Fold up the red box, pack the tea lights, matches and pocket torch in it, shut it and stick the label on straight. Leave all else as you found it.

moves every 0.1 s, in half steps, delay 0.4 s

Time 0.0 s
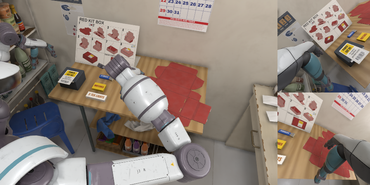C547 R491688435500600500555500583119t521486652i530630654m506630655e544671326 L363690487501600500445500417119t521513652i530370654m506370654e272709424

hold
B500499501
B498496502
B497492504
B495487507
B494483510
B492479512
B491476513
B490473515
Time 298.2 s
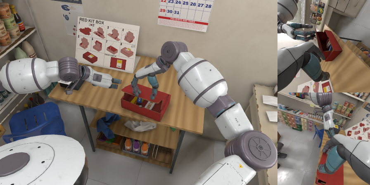C547 R508676412502597476411512543055t522520653i530596655m506596654e587649325 L463688444508580560402495519055t522480653i529405654m505404654e326647385

R501520485504500500500i500500499 L559500538471480516500
R501532476505500498500 L583506526474478515500
R502540471505502498500 L603514516476478515500
R500538475507502499500 L613516510479478514500e644486527
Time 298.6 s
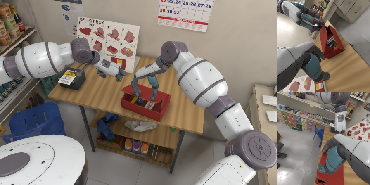C547 R508676412502597476411512543055t522520653i530595655m506596654e587649324 L468687454493592539401488509055t522480653i529405654m505404654e343641394

R494538477510502498500e520514470 L615518509482478513500e650486516
R491540479510504498500e518510471 L613518508482478513500e654492509
R491538482510506498500 L613518508482480513500e660498497
R493542483510506498500 L608524505483480511500
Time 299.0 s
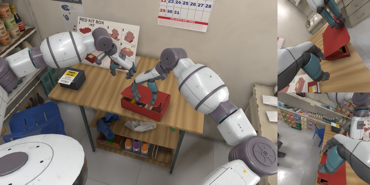C547 R508683408502598481411511545055t522520653i530596654m506596654e592652318 L487689457478596519403478497055t522480653i529405654m505404654e372638401

R492542485510506498500 L601532501485480512500
R492544485508506498500i499500501 L575546495488484510500
R493544487511506497500 L537558486
R494534490508504498500 L502560483500498500500e486524506
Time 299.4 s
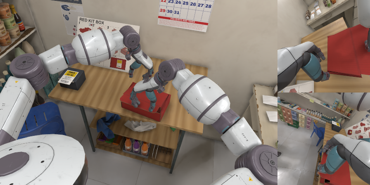C547 R507691404503599488413509549055t522520653i530595654m506596654e595654312 L510693458467594501406467487055t522480653i529405654m505404654e406638401

R494518494i501500500m500500501 L488546485
L492528489
L498512495500500500500
R502500501500500500500
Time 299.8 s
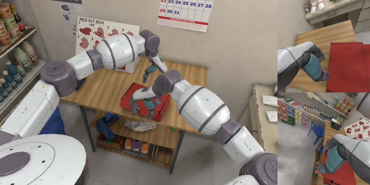C547 R506700402505600494415507553055t522520653i529595655m506596654e597658308 L519703455463593493409462482055t522480653i529405654m505404654e419644399

hold
Rm500501500 Li501499500
R500508500
R500524500503500499500
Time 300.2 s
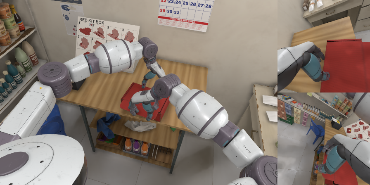C547 R505701401505600494415507553055t522520653i530596655m506595655e597658308 L518707453463593493409462482055t522480653i529405654m505404654e417645399

R502536501503502499500e504508493
R502540501
R503542504m500502501
R503546504
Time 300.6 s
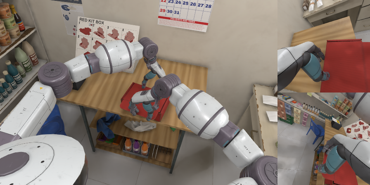C547 R505702402505600495415507553055t522520653i530596655m506595654e598659307 L518707453463593493409462482056t522480653i530404654m505404654e417645399

R502546501
R501546498501500498500m499503502 Lt499499500
R497540496502500496500
R496534491505500496500 L500502500
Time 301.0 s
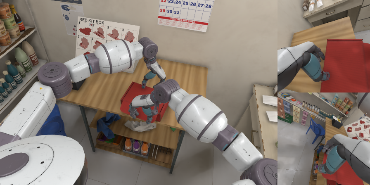C547 R505710402505600497416506554054t522520653i530596655m506594654e598662307 L518706453463593493409462482056t522480653i530404654m505404654e417645399

R496524491507500495500m499502501e506496489 L500502500500506500500i500501500
R498512495505500496500e503494495 L500500504502520501500
R500498500504500497500m499501500 L502500505503532504500i500502500
R501496503m499500499 L501502507503534504500i500503500
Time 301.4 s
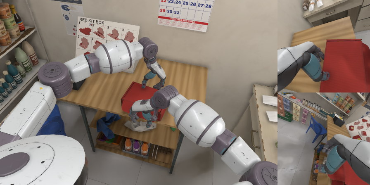C547 R505718401507600498416506553055t522520653i530596655m506596655e598665305 L518707453463593493409462482056t521480653i530403654m505404654e417645399

R503496504501502498500 L501502507502534505500
R503494504501502498500m499499499 L501500507502536505500i500504500
R503492504 L500500504503536504500
R503492504503502499500 L500502504503536504500i501505500
